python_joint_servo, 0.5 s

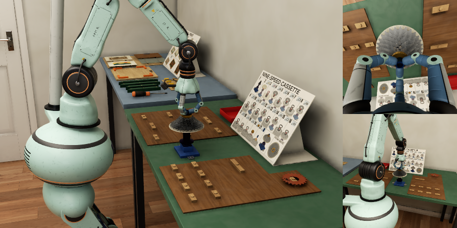R joints 22 12 121 4 41 -65, 354 -146 162, -2 1 -100, 77 64 -1, 13, tips 0 -15 131, 13 7 131, -13 7 131. Torso joints 291. Base. Camera -362 -1550 718, 40 86 -33, 91 -42 -1
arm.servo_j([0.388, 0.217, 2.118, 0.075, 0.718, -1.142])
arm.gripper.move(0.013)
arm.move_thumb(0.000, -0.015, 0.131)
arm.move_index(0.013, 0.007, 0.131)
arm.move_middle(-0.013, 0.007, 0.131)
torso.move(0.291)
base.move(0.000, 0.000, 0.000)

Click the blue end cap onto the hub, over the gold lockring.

arm.servo_j([0.387, 0.231, 2.126, 0.077, 0.696, -1.144])
arm.gripper.move(0.000)
arm.move_thumb(0.000, -0.002, 0.122)
arm.move_index(-0.006, -0.003, 0.116)
arm.move_middle(0.006, -0.003, 0.116)
